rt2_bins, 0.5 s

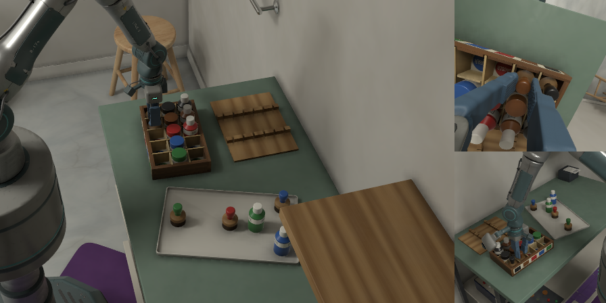R 536 79 67, 0 1 -100, 37 93 1, 24. Base. Camera -155 -1238 1432, 42 56 -72, 82 -57 4

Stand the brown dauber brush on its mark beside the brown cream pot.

0 128 128 129 128 128 128 159 128 128 128
